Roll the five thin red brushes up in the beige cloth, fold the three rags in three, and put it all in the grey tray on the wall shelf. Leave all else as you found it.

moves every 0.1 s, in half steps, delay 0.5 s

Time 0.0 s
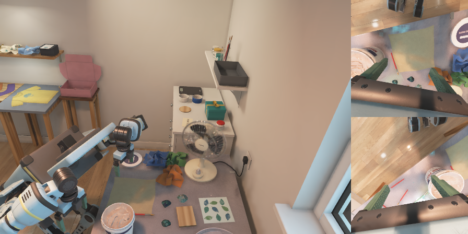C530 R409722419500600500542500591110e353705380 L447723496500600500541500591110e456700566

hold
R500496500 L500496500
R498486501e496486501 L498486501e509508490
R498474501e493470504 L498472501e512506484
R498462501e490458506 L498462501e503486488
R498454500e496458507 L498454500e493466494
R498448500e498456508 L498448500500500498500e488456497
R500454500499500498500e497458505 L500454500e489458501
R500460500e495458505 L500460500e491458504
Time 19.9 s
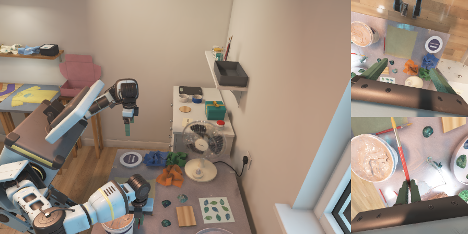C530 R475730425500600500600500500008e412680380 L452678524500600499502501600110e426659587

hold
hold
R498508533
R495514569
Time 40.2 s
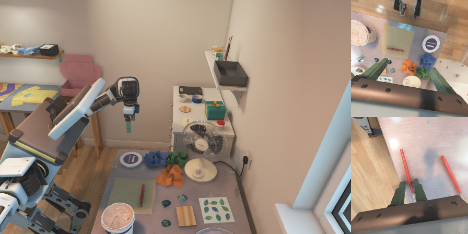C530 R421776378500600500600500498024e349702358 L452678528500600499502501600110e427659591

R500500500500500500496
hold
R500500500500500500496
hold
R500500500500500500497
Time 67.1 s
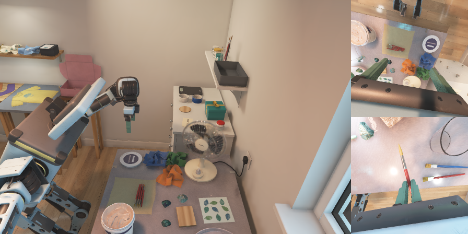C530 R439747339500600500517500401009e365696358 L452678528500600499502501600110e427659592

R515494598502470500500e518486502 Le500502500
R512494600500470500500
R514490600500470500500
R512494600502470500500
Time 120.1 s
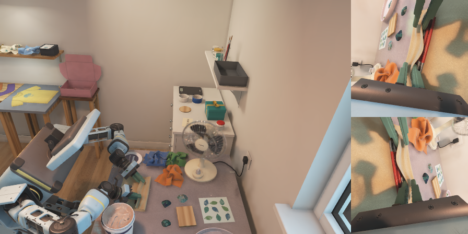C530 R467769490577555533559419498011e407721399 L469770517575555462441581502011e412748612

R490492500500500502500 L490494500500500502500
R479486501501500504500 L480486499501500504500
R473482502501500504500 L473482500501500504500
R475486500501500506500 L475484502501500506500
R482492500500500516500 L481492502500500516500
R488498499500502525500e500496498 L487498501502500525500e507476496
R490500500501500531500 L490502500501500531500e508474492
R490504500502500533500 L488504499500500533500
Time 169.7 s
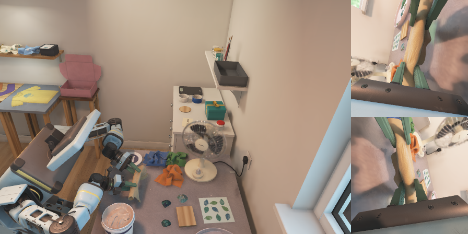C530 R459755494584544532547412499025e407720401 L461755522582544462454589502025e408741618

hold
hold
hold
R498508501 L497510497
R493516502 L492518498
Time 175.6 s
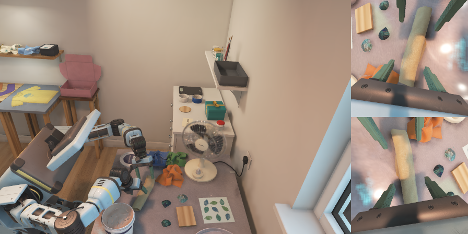C530 R466762491534589530593471478078e411720407 L473763518519590460407529522078e418732599

R500534500503500513500 L500534500505500514500
R500534500503500511500 L500534500503500511500
R500528500502500507500 L500528500502500507500
R500522498e500506498 L501522502
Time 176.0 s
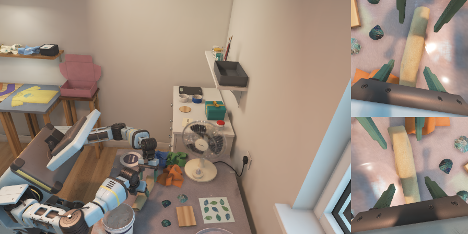C530 R468764490517593532596492473078e413723411 L476765517498593464404509527078e422732587

R500518500 L502516500
R500516500 L500518500
R500512500 L500512500
hold
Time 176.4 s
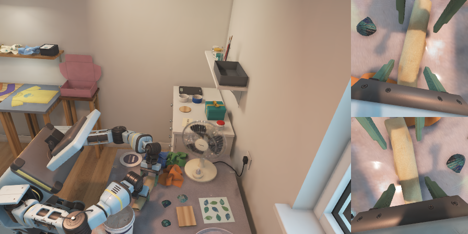C530 R468771490510594534596500473078e414728412 L476772516490594466404500528078e423735583

hold
hold
R500500500500500500474 L500500500500500500474
hold
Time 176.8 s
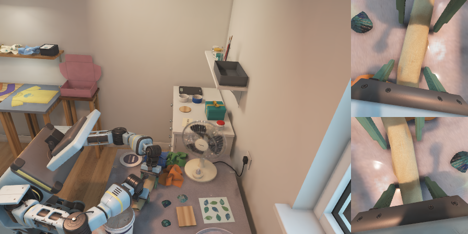C530 R468775490510594534596500473078e414729412 L476776517490594466404500528078e423737583

hold
hold
hold
hold
hold
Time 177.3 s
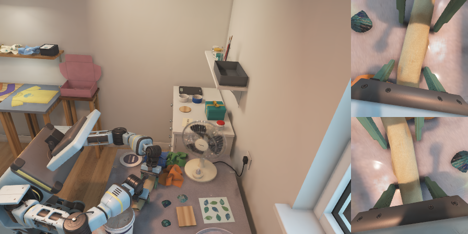C530 R468775490510594534596500473067e414729412 L476776517490594466404500528062e423737584

hold
R500500500500500500497 L500500500500500500497
R500500500500500500496 L500500500500500500496
R500500500500500500497 L500500500500500500497
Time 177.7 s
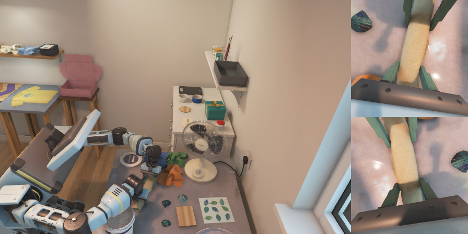C530 R468775490510594534596500473052e414729412 L476776517490594466404500528052e423737584

hold
R500500500500500500497 L500500500500500500497
hold
R500500500500500500497 L500500500500500500497
hold
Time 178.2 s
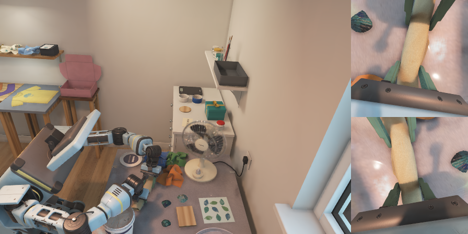C530 R468775490510594534596500473046e414729412 L476776517490594466404500528046e423737584

R500500500500500500497 L500500500500500500497
hold
R500500500500500500497 L500500500500500500497
hold
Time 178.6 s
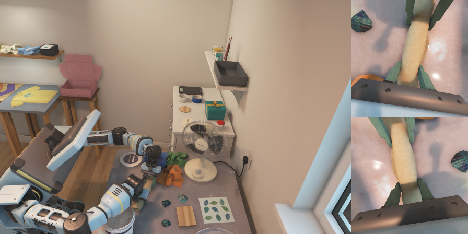C530 R468775490510594534596500473040e414729412 L476776517490594466404500528040e423737584

R500500500500500500497 L500500500500500500497
hold
R500500500500500500497 L500500500500500500497
hold
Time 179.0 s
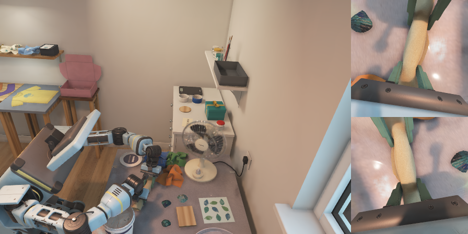C530 R468775490510594534596500473034e414729412 L476776517490594466404500528034e423737584

R500502500500500500497 L500500500500500500497
hold
R500500500500500502497 L500502500500500500497
hold
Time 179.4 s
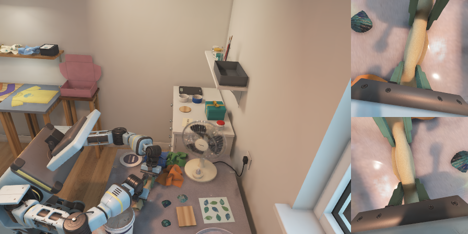C530 R468775490510594534596500473028e414729412 L476776517490594466404500528028e423737584

R500500500500500500497 L500502500500500500497
L500500500
R500502500500500500497 L500500500500500500497
R500502500
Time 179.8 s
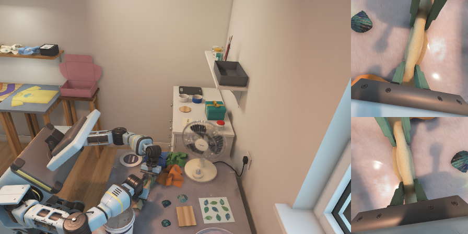C530 R468775490509594534596500473022e414729412 L476775517490594466404500528022e423737584

hold
hold
hold
hold
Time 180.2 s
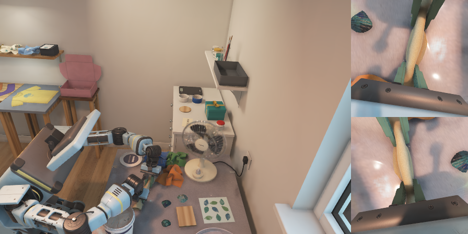C530 R468774490510594534596500473019e414729412 L476775517490594466404500528019e423737584

R500494500500500500497 L500496500
R500488500 L500490500
R500486500 L500484498
R500484502 L500482498500498500497
R502478500500496500500 L500478500500496500500
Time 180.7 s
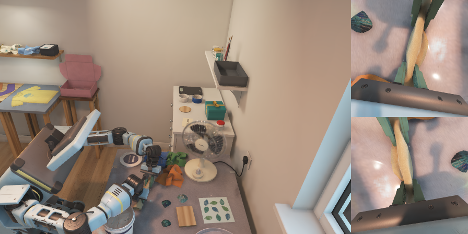C530 R468775490509594534596500473018e414729412 L476775517490594466404500528019e423737584

R502472500500492500497 L496474501500492500500
R504468499500490500497 L496470501500490500497
R504470499500490500497 L496470501500490500500
R504472499500490500497 L496470501500492500497
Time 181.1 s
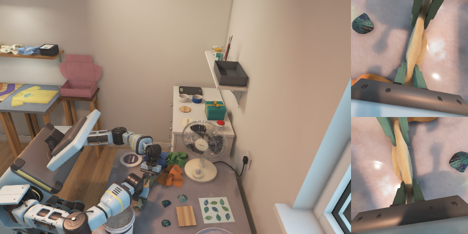C530 R468772490510594534596500473017e414727412 L476773516490594466404500527017e423735583

R504470499500490500500 L496470501500492500500
R506468499500490500500 L496470501500490500497
R508468500500490500500 L496468501500488500500
R508468500500488500500 L496466501500486500500
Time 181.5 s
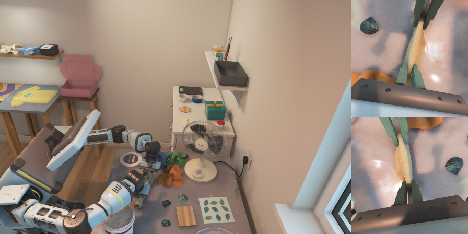C530 R469766490507594534598500479011e415725414 L475767517493594466402500521013e423732584

R506468499500488500500 L496468501500488500500
R506468499500488500500 L496468501500488500500
R507470498500488500500 L496470499500488500500
R504480499 L498480500
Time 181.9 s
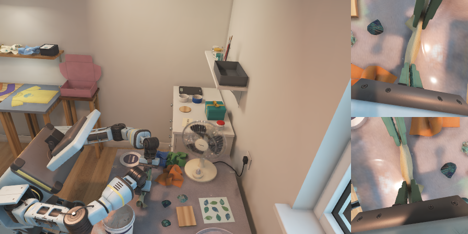C530 R470759490504594535599500486010e415723416 L474760517495594465401500514005e422729586

L500494500500498500500
hold
hold
hold
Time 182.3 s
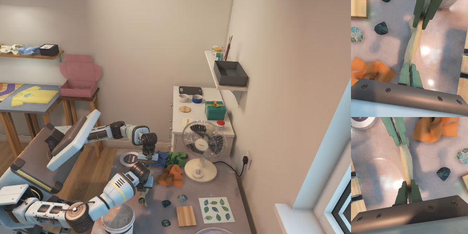C530 R471752490501594535600500496010e416721420 L473753517499594465400500504005e421725586

hold
hold
hold
hold
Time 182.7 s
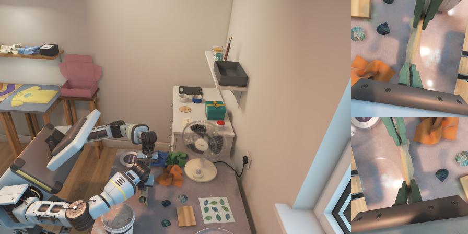C530 R471752490501594535600500496010e416720421 L473752517499594465400500503005e421725586

hold
hold
hold
R498512501 L496512501
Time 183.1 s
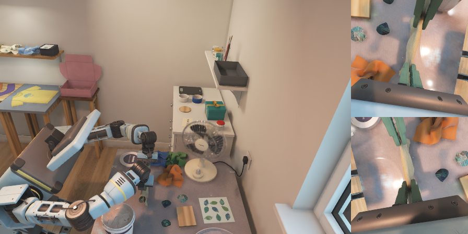C530 R471752490501594535600500496010e416720421 L473752517499594465400500503005e421725586

R494526501 L494526501
R494532501 L494534501e499510514
R494530501 L492532500500500500497
R489526501500498500500 L489524501
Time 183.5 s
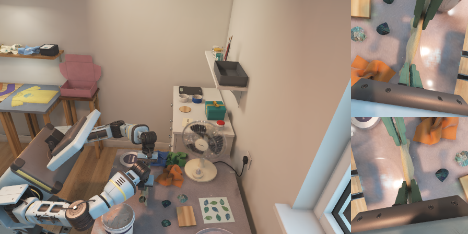C530 R471752490501594535600500496010e416720421 L473752517499594465400500503005e421725586

R485520501 L487520501
R485516501e494500484 L485516501500500500507
R485518501 L485518501
R485516501500500500497 L485518501
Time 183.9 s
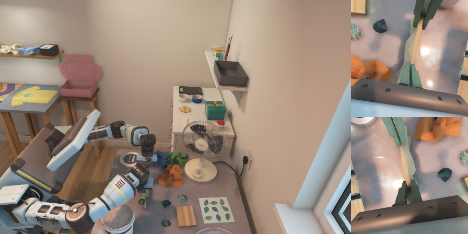C530 R470757490501594535600500496010e416723418 L472758517499594465400500503003e421727589

R485516501 L485518501
R485516501 L485516501
R484518500 L485516501
R484518500 L485516501
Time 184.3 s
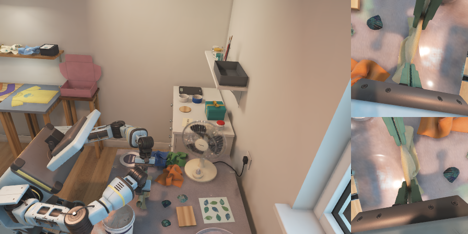C530 R467762490501594535600500497010e415724415 L469763517499594465400500503002e420730592

R484516500 L484516500
R484514500 L483516502
R484514500 L483514502
R483514502 L484514500
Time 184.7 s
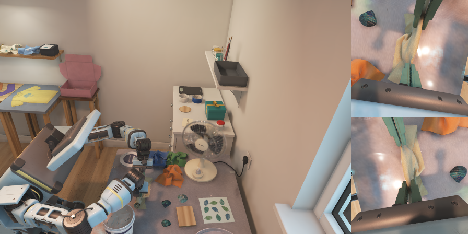C530 R464765490501594535600500497010e414726413 L466766517499594465400500503002e420731595

R483512502 L484514500
R487510501 L487512501
R492510500 L491510502
R492510500 L492508500
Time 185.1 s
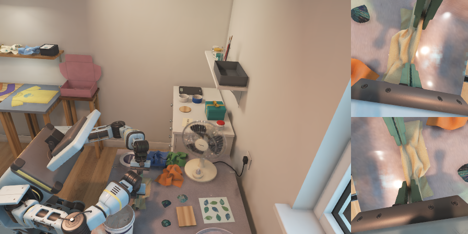C530 R460769490501594535600500497010e414727410 L462770517499594465400500503002e419733598

R492508500 L494508499
R496508499 L496506499
R500506500 L498506500
hold
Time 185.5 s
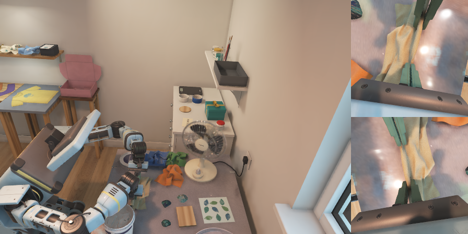C530 R458771491501594535600500497010e413728408 L460772517499594465400500503002e418735600

hold
hold
hold
R500502500500500500535 L500504500500500500540
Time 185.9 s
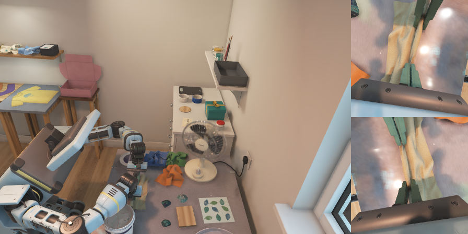C530 R457772490501594535600500497009e413729408 L459773517499594465400500503002e418735600

L500504500500500500540
L500502500500500500539
hold
hold
hold
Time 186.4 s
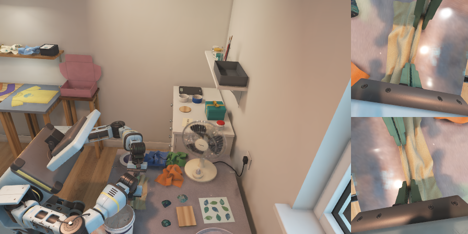C530 R457772490501594535600500497011e413729408 L459773517499594465400500503002e418735600

hold
hold
hold
hold
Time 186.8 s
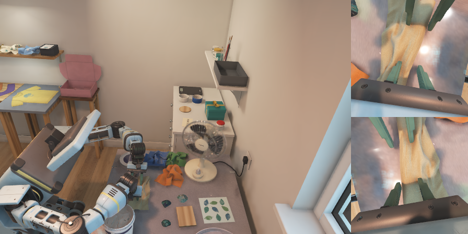C530 R457772490501594535600500497044e413729408 L459773517499594465400500503044e418735600

hold
hold
hold
hold
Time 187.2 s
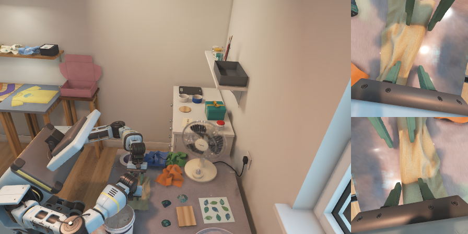C530 R457772490501594535600500497044e413729408 L459773517499594465400500503044e418735600

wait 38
R500490500 L500488500
R500478500 L500476500
R500470502 L500470498
R500470500 L500474500
R500472500 L502474500
R500474500500500498500 L500474500500500498500
R495478495499500487500 L495476505499500487500
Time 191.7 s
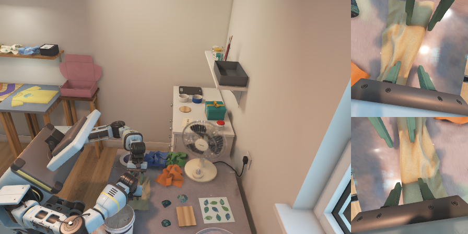C530 R457770490501594535600500497044e413728408 L459771517499594465400500503044e418734600

R490482489500500475500 L491482512499500477500
R489482487499500469500e475480461 L490482516499500471500
R489484487499500469500e474476465 L490484514499500469500
R489484487499500471500e475480467 L490484514497500468500
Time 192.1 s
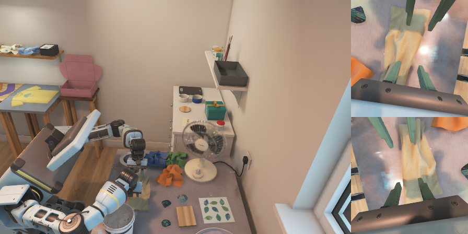C530 R457764490502594535600499497044e412725408 L459765517500594465400501503044e418731599

R489486487498500473500e479490470 L490486514499500471500
R494488492498500481500 L494490509500500482500
R497496497 L498496501499500494500
hold
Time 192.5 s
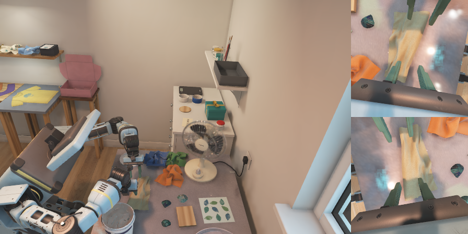C530 R455760488521591535598479497044e408721401 L457761520518592465402521503044e414729607

hold
hold
hold
R524510494493500511487 L525510508510498511479
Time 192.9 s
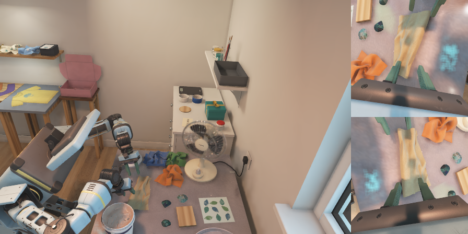C530 R453758486534588534594465497044e405719397 L455759522531588464406535503044e412728612

R548518487485502521500 L548518516518498521500
R562524484481504526500 L559524519521496524500
R559522486481504526500 L557522518521496524500
R557520485482504524500 L555520518521496524500
R553520486482504522500 L551520517519496523500
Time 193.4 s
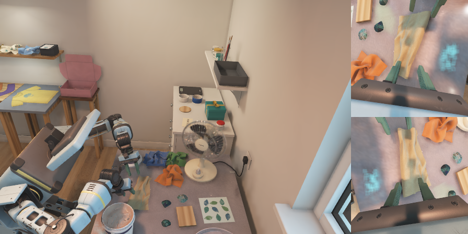C530 R453758486533588533594466497043e406720399 L456759522530588464406534503044e413728610

R537526491489504518500 L536526511512496517500
R519530497495502511500 L519530505503498511500
R511532497500500508500 L512532501500500508500
R508532500500500508500 L510530500501500506500
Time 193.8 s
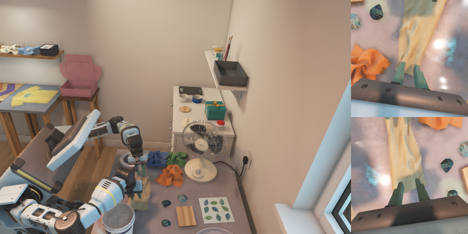C530 R466763483515597521599485498031e413720412 L468764526514597479401515504023e418727597

R506530499 L506530499501500504500
R502524500 L502524500
L500512500
R500504500
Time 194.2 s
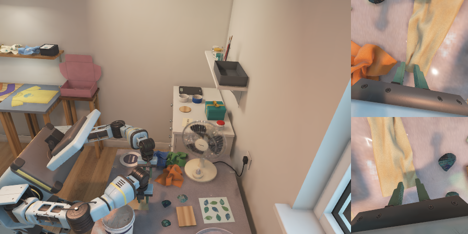C530 R473768482504599514600497497031e416724421 L475769528502599486400503503023e421729589

L500500500
hold
hold
R502502500 L500504500
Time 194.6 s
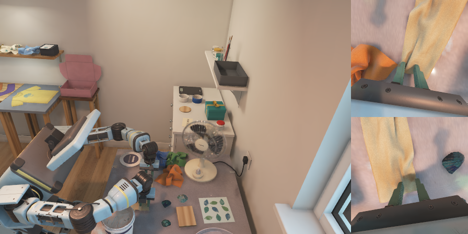C530 R474774481500599514600500497031e417726422 L476775528499599486400500503023e422732588

R502506499 L500506500
R502508500 L500508500
R502508500 L500508500e500496502
hold
hold
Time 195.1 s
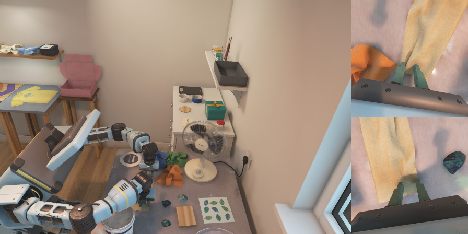C530 R474774481501599514600500497031e417726422 L476775528500599486400500503023e422732589

hold
R500504500500500500497 L500506500500500500497
R500504500500500500496
hold
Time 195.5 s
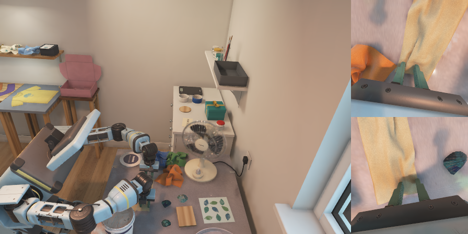C530 R474775481501599514600500497031e417727422 L476776528500599486400500503023e422731589

R500504498500500500497 L502506500500500500497
hold
R502504500500500502497 L502506500500500500497
R502504500
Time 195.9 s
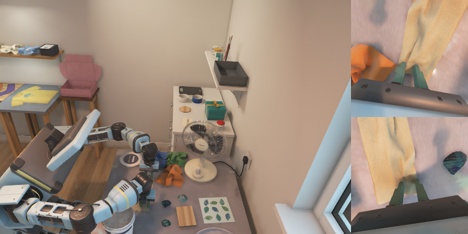C530 R474775482501599514600500497028e417727422 L476776528500599486400500503020e422731589

R500504500500500500497 L502506500500500500497
hold
R500504500500500500497 L500506498500500500497
hold
